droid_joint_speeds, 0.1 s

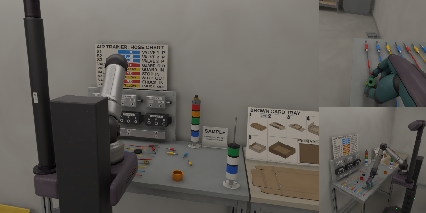R joints -10 54 13 112 86 32 -119, 367 285 21, -38 19 -91, 45 89 0, 10, tips 15 26 124, 16 59 126, 7 44 66, -10 42 59, -22 40 54. Torso joints 762. Base. Camera -801 -381 641, 95 20 -24, 21 -98 1

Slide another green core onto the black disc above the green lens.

[0.02, -0.33, -0.04, 0.16, -0.21, 0.09, 0.29, 1.00, -0.007, -0.015, 0.003, 0.000, 0.000, 0.000, 0.001, 0.001, 0.014, 0.002, -0.003, 0.012, 0.000, 0.000, 0.000, 0.001, 0.000, 0.000, 0.00]
